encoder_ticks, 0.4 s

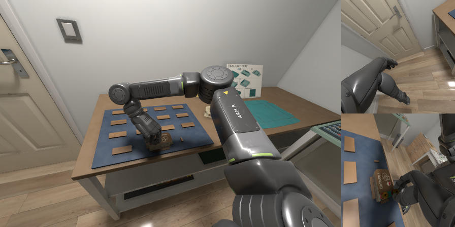R joints 119 33 -112 94 123 -110 -150, 427 -213 78, 0 0 -100, -89 -45 0, 10, tips 15 34 124, 23 60 125, 6 59 125, -10 43 55, -22 42 50. L joints 133 85 -78 105 92 -98 20, 405 450 289, 0 0 -100, -100 0 0, 96, tips 15 12 123, 21 -106 124, 4 -106 125, -13 -107 122, -28 -104 102. Torso joints 178. Base. Head -38 30. Camera 151 -54 472, 59 -53 -61, -60 -79 11
3399,2427,769,3116,3451,795,347,10,15,34,124,23,60,125,6,59,125,-10,43,55,-22,42,50,3566,3019,1156,3246,3095,932,2278,96,15,12,123,21,-106,124,4,-106,125,-13,-107,122,-28,-104,102,178,0,0,2048,1619,2392

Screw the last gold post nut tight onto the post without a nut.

3412,2514,740,3080,3603,934,667,0,15,44,122,23,55,124,6,55,123,-10,43,56,-21,41,51,3570,3017,1159,3245,3095,928,2278,96,15,12,123,21,-106,124,4,-106,125,-13,-107,122,-28,-104,102,176,0,0,2048,1620,2392
